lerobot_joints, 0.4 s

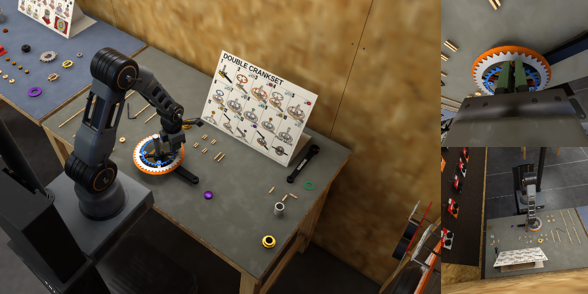R joints 3 25 130 0 24 23, 398 -18 77, 0 0 -100, -44 -90 0, 8. Torso joints 584. Base. Camera -302 -723 1273, 51 36 -78, 58 -82 0
{"j1.pos": 3.1, "j2.pos": 25.0, "j3.pos": 130.4, "j4.pos": 0.0, "j5.pos": 24.3, "j6.pos": 22.7, "grip.pos": 8, "t1.pos": 584.0, "forward.pos": 0.0, "left.pos": 0.0, "turn_left.pos": 0.0}

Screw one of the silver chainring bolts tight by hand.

{"j1.pos": 4.6, "j2.pos": 24.0, "j3.pos": 132.5, "j4.pos": -0.3, "j5.pos": 23.3, "j6.pos": 76.2, "grip.pos": 0, "t1.pos": 584.0, "forward.pos": -0.2, "left.pos": 0.0, "turn_left.pos": 0.0}
